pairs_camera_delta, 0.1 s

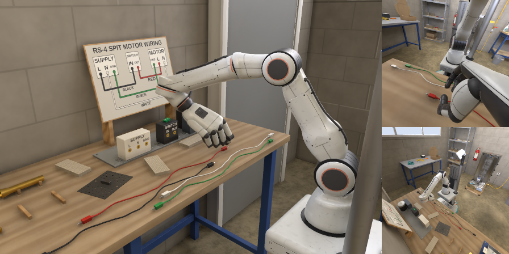R 109 61 1259, 30 73 62, 74 23 -63, 10, tips 24 45 154, 25 89 157, 9 61 106, -14 57 93, -30 55 85. Base. Camera 1407, -1 -93 -36

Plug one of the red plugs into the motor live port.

position x=+0 y=+8 z=+3 rotation rx=-0.1 ry=+0.1 rz=+0.0 grip=-1 thumb thumb_x=+0 thumb_y=+1 thumb_z=+0 index index_x=+0 index_y=+0 index_z=-1 middle middle_x=+0 middle_y=+0 middle_z=+0 ring ring_x=+0 ring_y=+0 ring_z=+0 little little_x=+0 little_y=+0 little_z=+0 | base forward=+0 left=+0 turn_left=+0.0
